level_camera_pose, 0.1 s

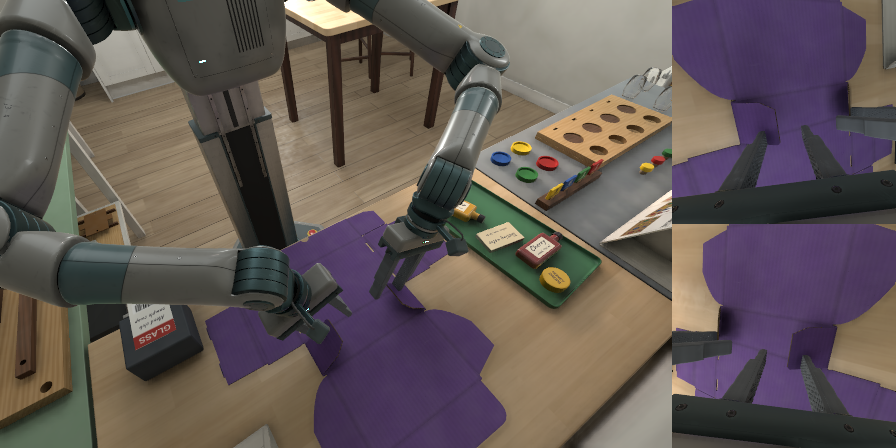R -37 611 288, 31 93 20, -79 37 -49, 55. L 78 610 360, -31 93 -19, -79 -36 -49, 56. Base. Camera 674, -4 75 66, 100 5 0
R491653322531593520421537451055 L520653340469593481421464451056 B500500500

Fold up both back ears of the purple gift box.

R493661323536591522423542452055 L517661338464591478423458453056
